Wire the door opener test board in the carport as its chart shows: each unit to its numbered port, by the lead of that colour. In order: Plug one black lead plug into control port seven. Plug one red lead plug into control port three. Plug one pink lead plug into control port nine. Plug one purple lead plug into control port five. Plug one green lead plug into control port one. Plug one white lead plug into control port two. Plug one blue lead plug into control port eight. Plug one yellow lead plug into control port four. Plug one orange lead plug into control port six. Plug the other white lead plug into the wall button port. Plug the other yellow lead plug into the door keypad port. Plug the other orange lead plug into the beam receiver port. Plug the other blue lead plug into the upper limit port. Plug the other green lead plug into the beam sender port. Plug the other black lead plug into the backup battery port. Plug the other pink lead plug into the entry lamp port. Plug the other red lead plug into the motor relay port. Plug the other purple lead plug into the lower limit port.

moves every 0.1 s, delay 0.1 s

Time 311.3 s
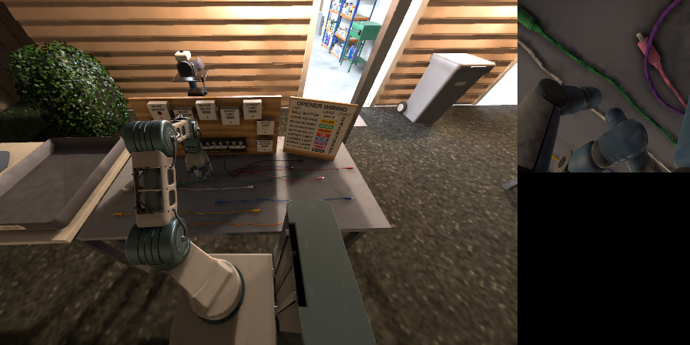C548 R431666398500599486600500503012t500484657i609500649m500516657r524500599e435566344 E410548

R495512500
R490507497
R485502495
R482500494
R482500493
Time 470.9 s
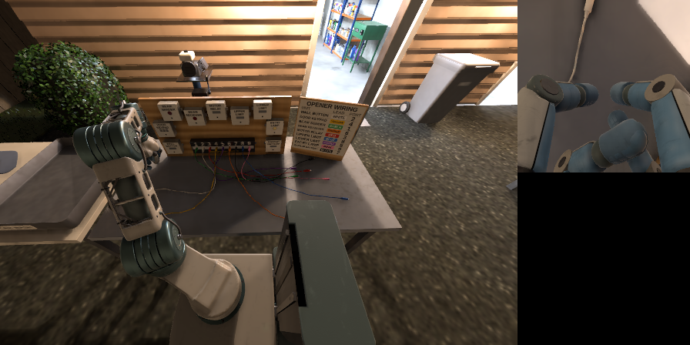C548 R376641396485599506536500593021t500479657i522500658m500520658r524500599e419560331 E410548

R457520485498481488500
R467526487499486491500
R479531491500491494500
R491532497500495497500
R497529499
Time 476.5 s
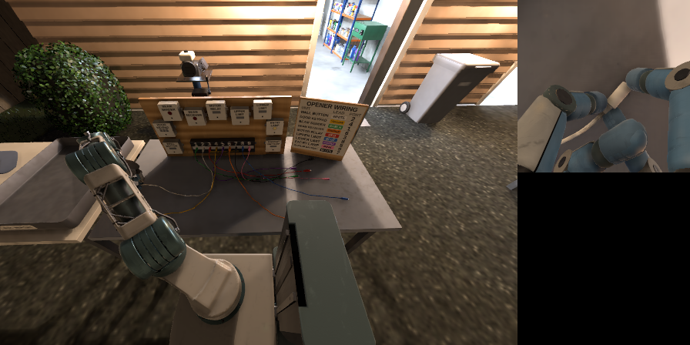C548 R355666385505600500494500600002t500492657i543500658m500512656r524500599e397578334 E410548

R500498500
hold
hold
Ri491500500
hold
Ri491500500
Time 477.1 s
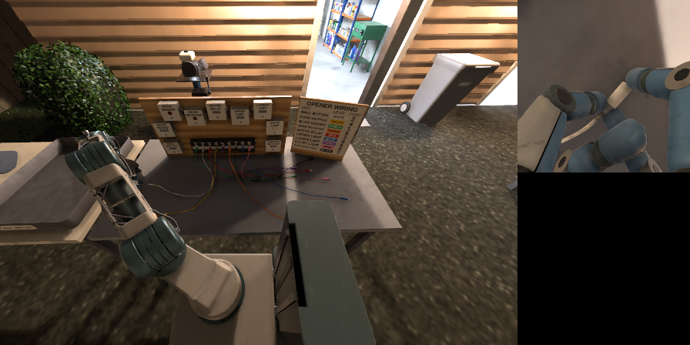C548 R355665385505600500494500600002t500492657i542500658m500512656r524500599e397578334 E410548

Ri490500499
Ri490500499
Ri490500498
Ri494500499
hold
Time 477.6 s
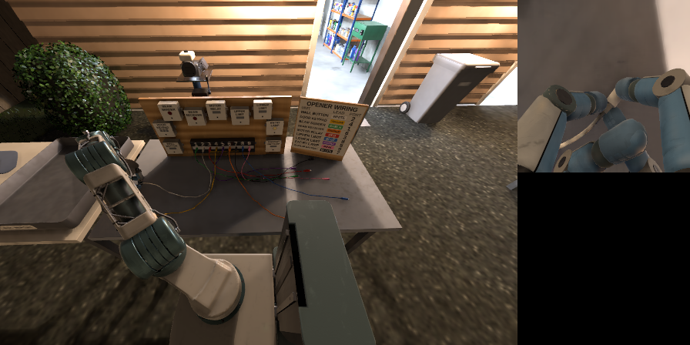C548 R355665385505600500494500600002t500492657i528500657m500512656r524500599e397578334 E410548

hold
Ri496500501
Ri494500501
hold
Ri493500499
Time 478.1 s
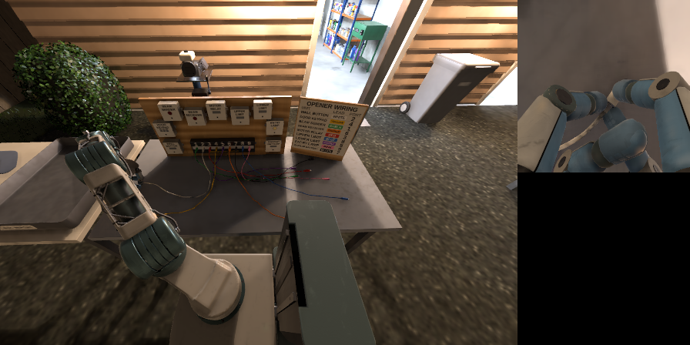C548 R355665385505600500494500600002t500492657i525500658m500512656r524500599e397578334 E410548

Ri493500498
Ri495500497
hold
hold
hold
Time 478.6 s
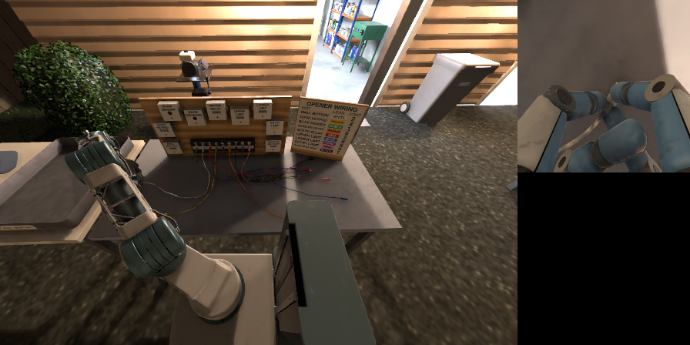C548 R355665385505600500494500600002t500492657i522500658m500512656r524500599e397578334 E410548

R500496500500502501500
R500491500500505503500
R501484500500510506500
R501477500500515509500
R503473502501519511500
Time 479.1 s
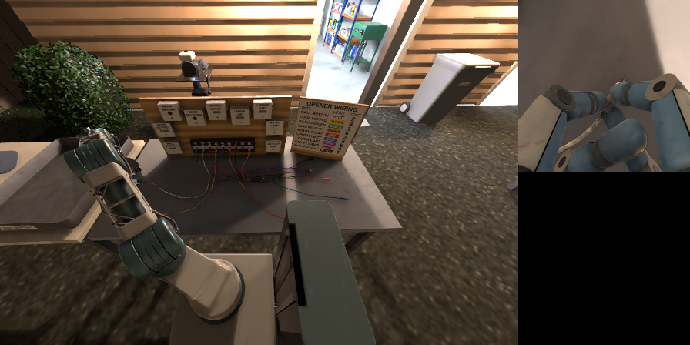C548 R355661385501600500503500600002t500492657i522500657m500512656r524500599e400575333 E410548

R507472505502521513500
R511475509503522513500
R515479512504523513500
R517482514505523512500
R518484514507523512500
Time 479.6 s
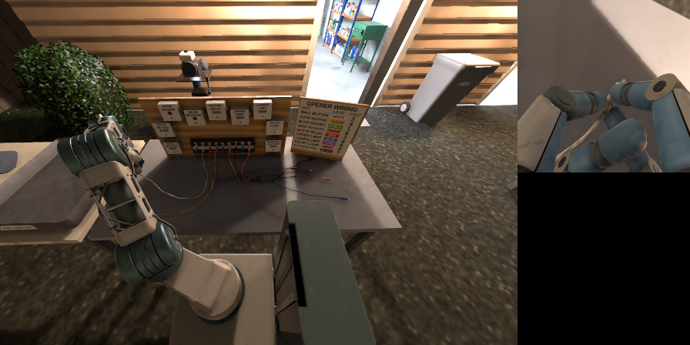C548 R358648389479597510541500591002t500492657i522500657m500512656r524500599e411562327 E410548

R518486515508523511500
R518488515508522510500
R518492515509522509500
R518497515511523508500
R516502515512523507500
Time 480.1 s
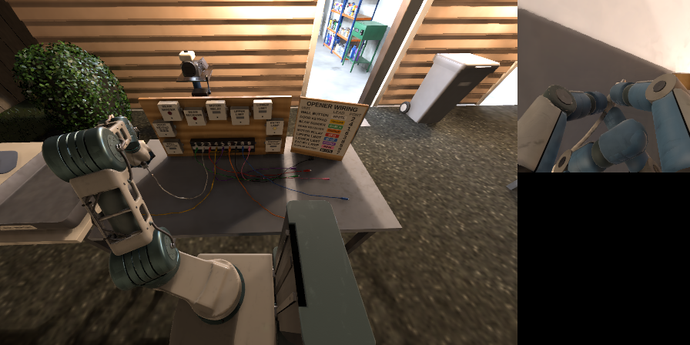C548 R368641398469589535575501566002t500492657i522500657m500513656r524500599e419555317 E410548

R516505515512523506500
R516508515512523505500
R515510516513523504500
R512513519512520503500
R510517523510517501500
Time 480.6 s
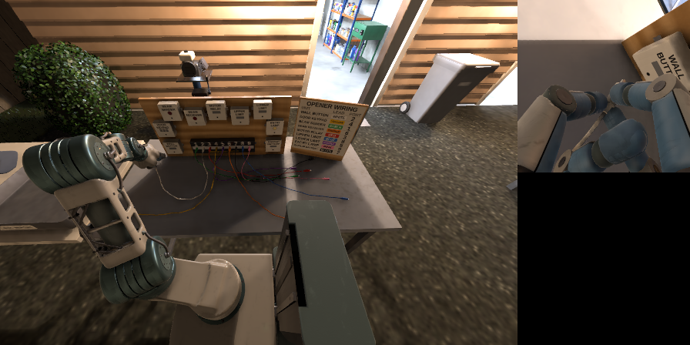C548 R377643408481574564596501528002t500492657i522500657m500513656r524500599e416556311 E410548

R506519524508512500500
R502519522505507500500
R500517519503504500500
R500516518
R499513515
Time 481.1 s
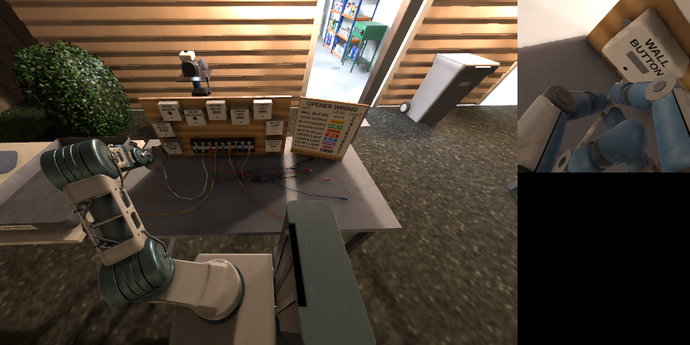C548 R381652420493566575600501508002t500492657i522500657m500513656r524500599e408565320 E410548

R499510511
R499505505
R499501501
hold
hold
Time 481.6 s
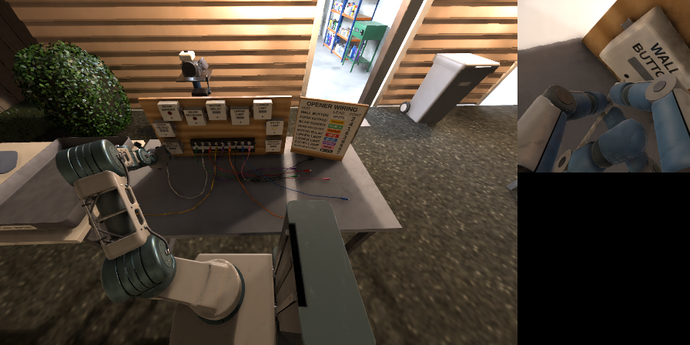C548 R380656425493566575600500508002t500492657i522500657m500513656r524500599e407569325 E410548

R500502505499500500500
R500504509498501500500
R502506511497501499500
R503505510
R502505507499500500500
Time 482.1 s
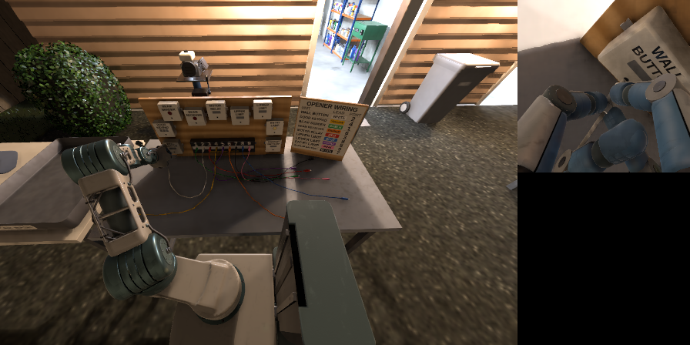C548 R381658428495568573600500507002t500492657i522500657m500513656r524500599e407570328 E410548

R502505504
R502505503
R502504503
R502503504
R501502505
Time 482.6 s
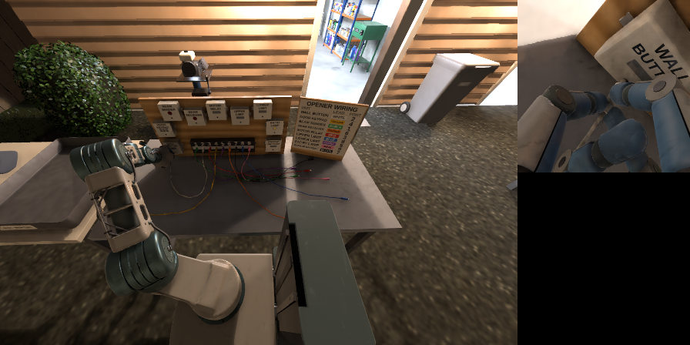C548 R382661430495568573600500507002t500492657i522500657m500513656r524500599e407572331 E410548

R501501505i504500501
R501500505i506500501
Ri508500501
Ri507500501
Ri501500501
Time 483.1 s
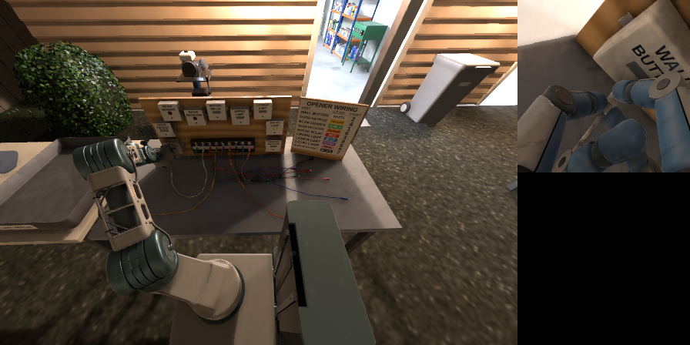C548 R382661431495569573600500507002t500492657i527500658m500512656r524500599e407573332 E410548

Ri497500500
R500499504
hold
R501498506500500500500
R501498507499499500500
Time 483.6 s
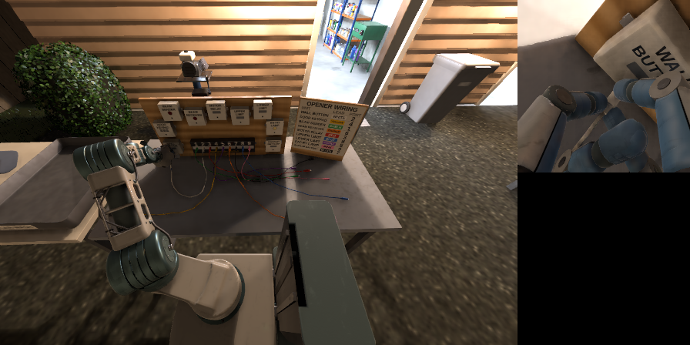C548 R382661432495569572600500507002t500492657i527500658m500512656r524500599e407573332 E410548

R500498508
R500498509500499501500
R501497509499499500500
R501497510i496500499
Ri494500498
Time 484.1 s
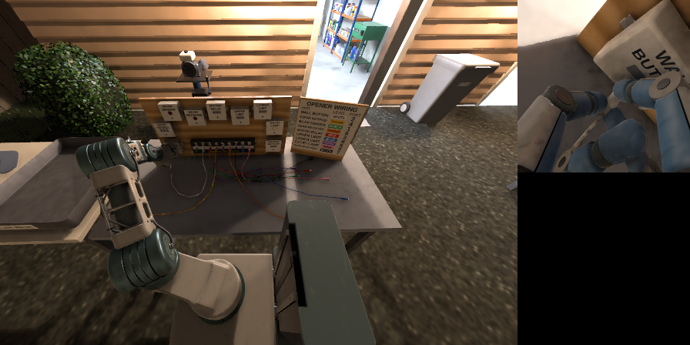C548 R382661433494571570600500509001t500492657i526500658m500512656r524500599e408573334 E410548

R501499508i493500498
Ri493500498
hold
hold
R501500505
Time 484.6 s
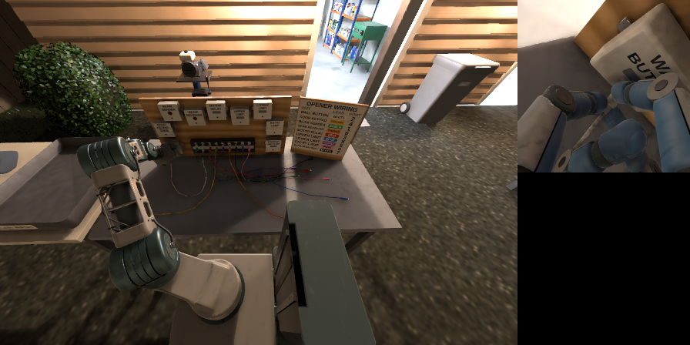C548 R382661434494571570600500509001t500492657i524500658m500512656r524500599e408573334 E410548

R501500503
R501500501
R501500500
hold
Ri501500499
Ri502500499
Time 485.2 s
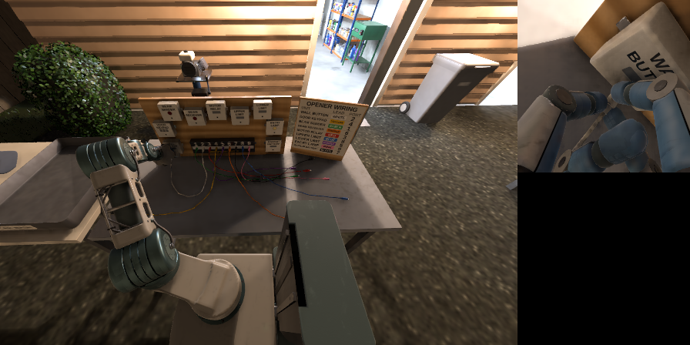C548 R382661433494571571600500509002t500492657i524500657m500513656r524500599e408573333 E410548

Ri503500499
Rt500492501m500506500
Rt500491499i500500501
Rt500491499i499500501m500506500
R499500499t500490500i498500501m500507500
R499500499t500495501m500504501
Rt500499502i497500500m500502501
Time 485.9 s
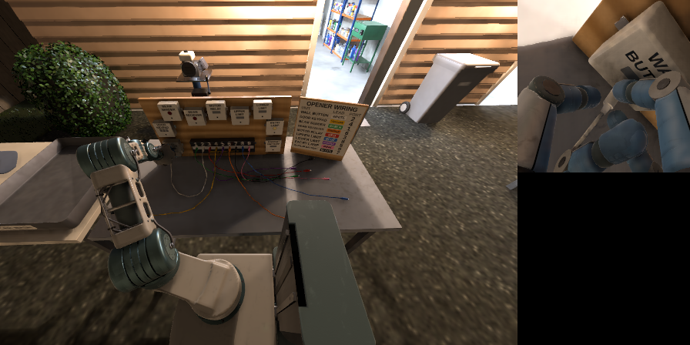C548 R382661433494571571600500509019t500481656i526500658m500519656r524500599e408573333 E410548

Rt500501501i497500499m500500501
Rt500501500i496500498m500499500
hold
Ri497500498
hold
Ri499500499
Ri500500499
R500500499i501500501
R500496496i501500502
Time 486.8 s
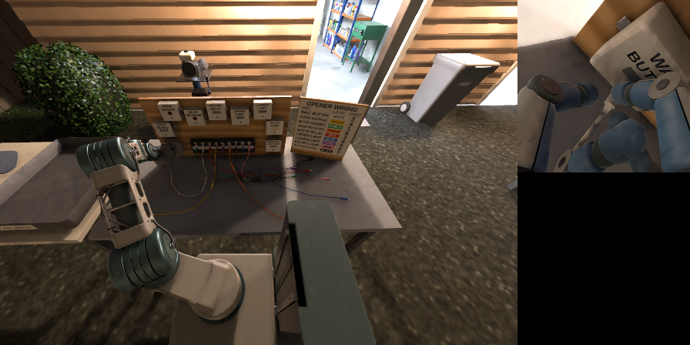C548 R382661433494571571600500509022t500480657i524500656m500521657r524500599e408573333 E410548

R501490491i501500502
R502481482
R503473473i500500499
R503465466i499500499m500499501
R503461461499500500500
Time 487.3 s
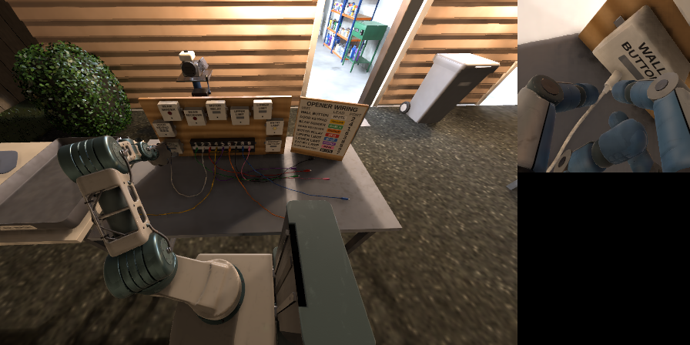C548 R383651423493570571600500510022t500480657i525500658m500521657r524500599e410566325 E410548

R502462458497497500500
R501466457496493499500
R497480461492487498500
R493494466488481497500
R490502472487477496500
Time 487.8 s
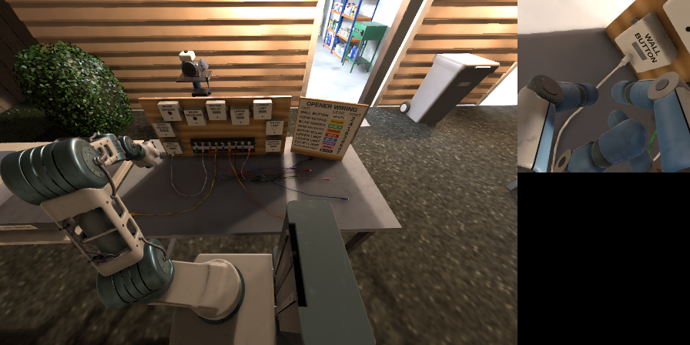C548 R382636402484576563597500524021t500480657i524500658m500520658r524500599e418552305 E410548

R489505474487476495500
R489506474487476494500
R489506474488476493500
R488506474489476492500
R487506474489476491500
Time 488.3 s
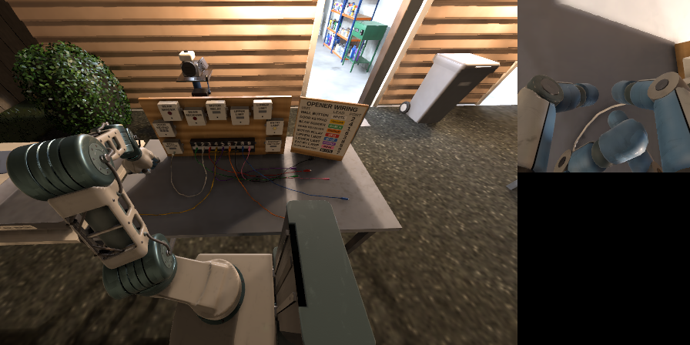C548 R376639386473590535578499563021t500480657i524500658m500520658r524500599e423550304 E410548

R487506474490476491500
R487506474491476490500
R487506473493476489500
R487507473494476488500e484508503
R486507473494477488500e481509501
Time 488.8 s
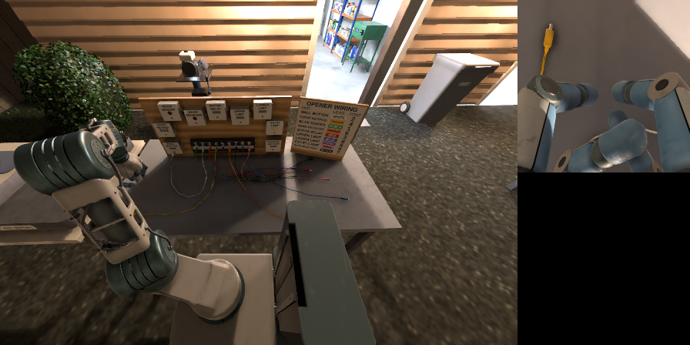C548 R369642371481598510543499590021t500480657i524500658m500520658r524500599e419551309 E410548

R485507472495477488500
R486510473497477488500
R488514474499479488500
R492522481500485491500
R496529488500491494500
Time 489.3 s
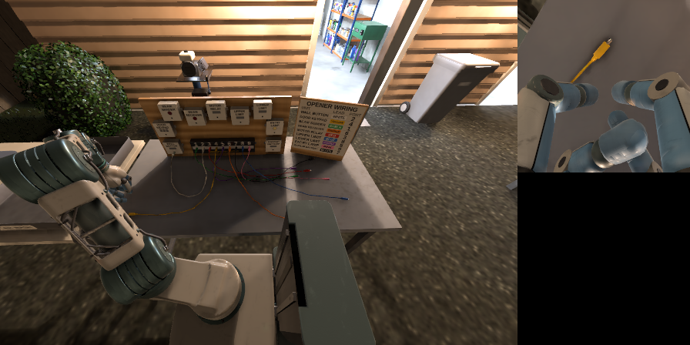C548 R363648356501600500502500600021t500480657i524500658m500520658r524500599e408556308 E410548

R500530495500496497500
R501528499
R501522500
R501515500500500501500
R500508500
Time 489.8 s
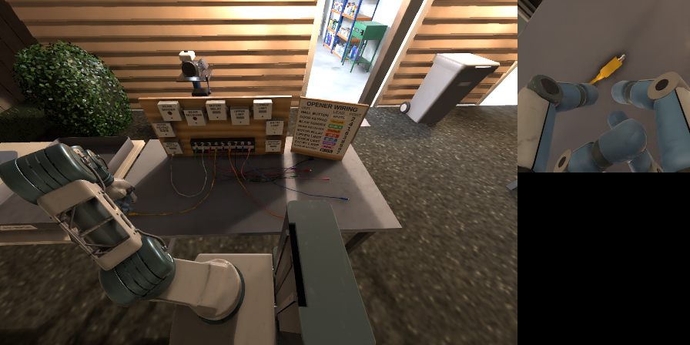C548 R363663354505600500497500600021t500480657i524500658m500520658r524500599e402560310 E410548

R500502500
hold
hold
Rt500505500i506500499m500496500
hold
Ri507500499
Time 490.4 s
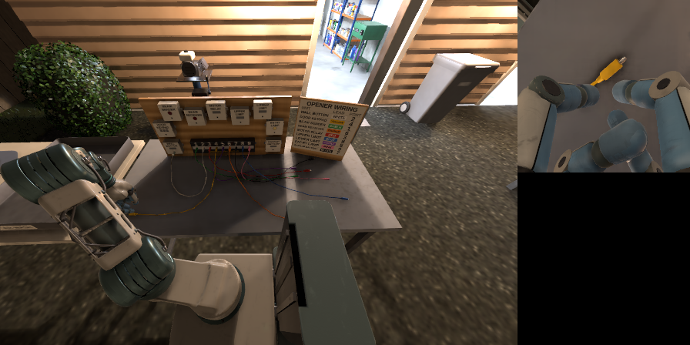C548 R363664354505600500497500600017t500482657i527500657m500518658r524500599e402561310 E410548

Rt500501500i509500500
Ri510500501
Ri511500501
hold
hold
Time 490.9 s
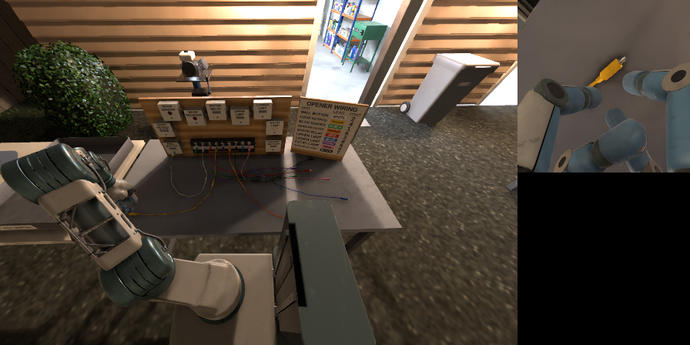C548 R363664354505600500497500600013t500484657i540500657m500516658r524500599e402561310 E410548

hold
R500505497500501500500
R499510494500502500500
R498514492500502500500
R499515492500502500500
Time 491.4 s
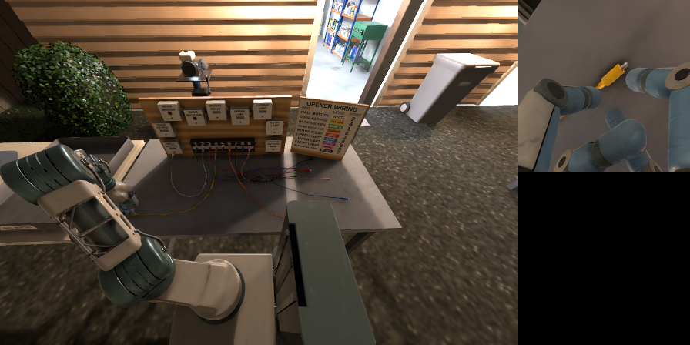C548 R362667353505600500499500600013t500484657i543500658m500516658r524500599e401561310 E410548

R499512496
R499508499
R499505500
R499504500
hold
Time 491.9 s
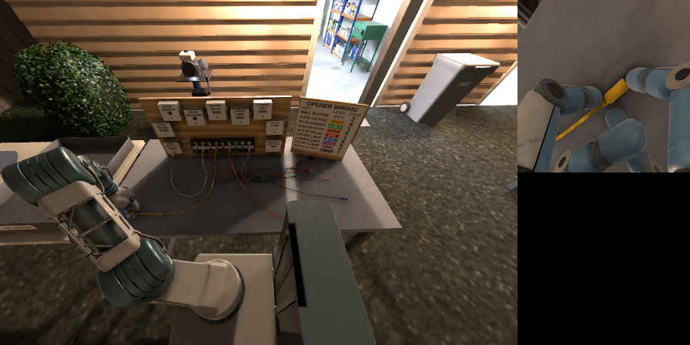C548 R362672351505600500500500600013t500484657i543500658m500516658r524500599e399563311 E410548

hold
hold
hold
hold
Rt500504500m500495498
Ri499500500
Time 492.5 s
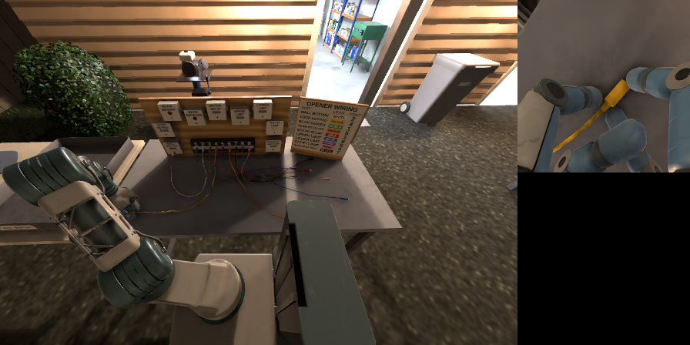C548 R362672351505600500500500600012t500484657i543500658m500516658r524500599e399564311 E410548

Rt500505499m500495498
Rt500506498m500495498
Rt500507498m500495498
Rt500506498
hold
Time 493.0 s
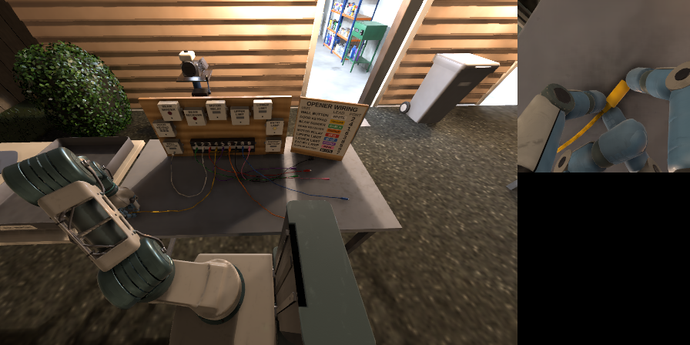C548 R362672351505600500500500600002t500491657i543500658m500512656r524500599e399564311 E410548

Rm500494497
hold
hold
R500497500
R500492500i500500499
R500487500
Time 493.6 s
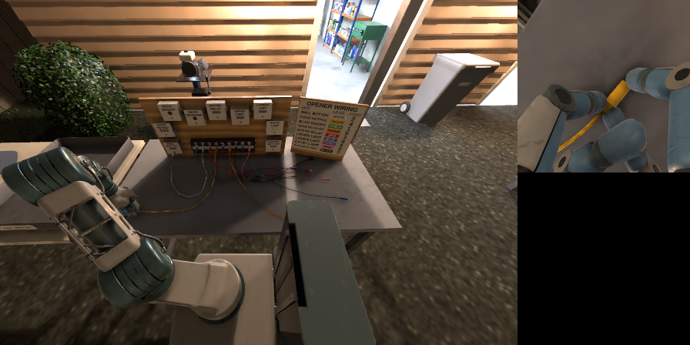C548 R362672351505600500500500600002t500491657i543500658m500512656r524500599e399563311 E410548

R500485500
R500487500i500500501
R500490500i500500501
R500495500
R500498500
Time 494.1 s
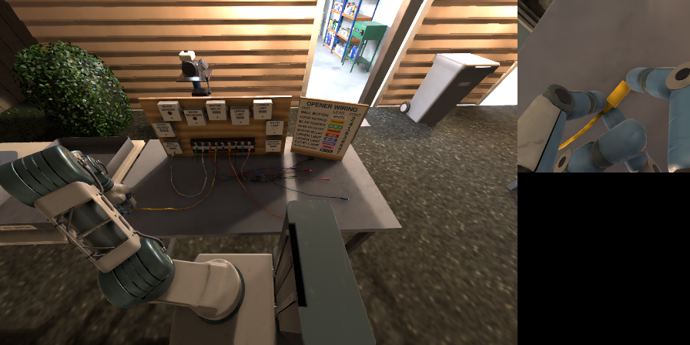C548 R362665351505600500500500600002t500491657i543500658m500512656r524500599e401561309 E410548

hold
hold
Ri491500500
hold
Ri491500500
Ri490500499
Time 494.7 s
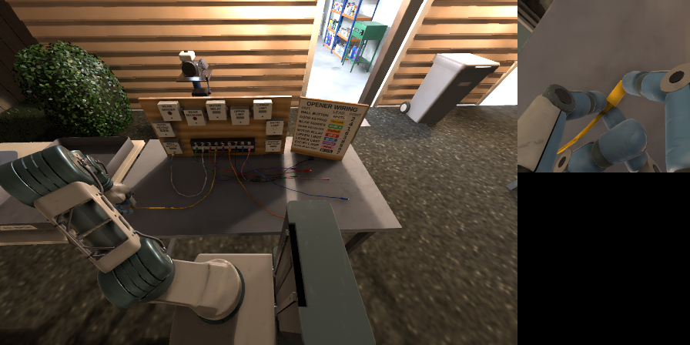C548 R362665351505600500500500600002t500491657i537500658m500512656r524500599e401561309 E410548

Ri490500499
Ri490500498
Ri494500499
hold
hold
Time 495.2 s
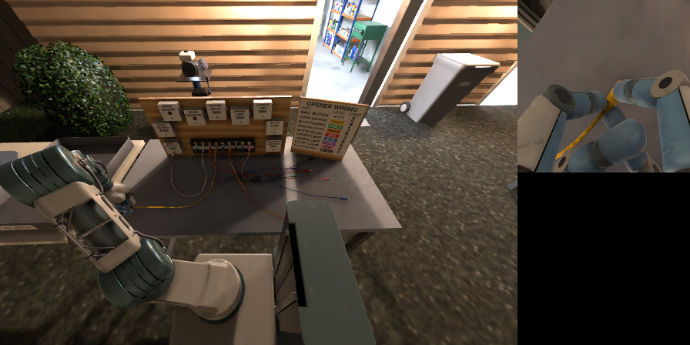C548 R362665351505600500500500600002t500491657i526500657m500512656r524500599e401561309 E410548

Ri497500502
Ri494500501
hold
Ri494500499
Ri495500498
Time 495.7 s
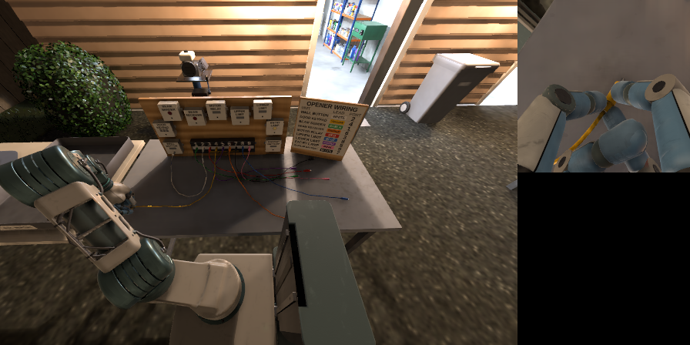C548 R362665351505600500500500600002t500491657i523500659m500512656r524500599e401561309 E410548

Ri498500498
hold
hold
hold
R500495500500502501500
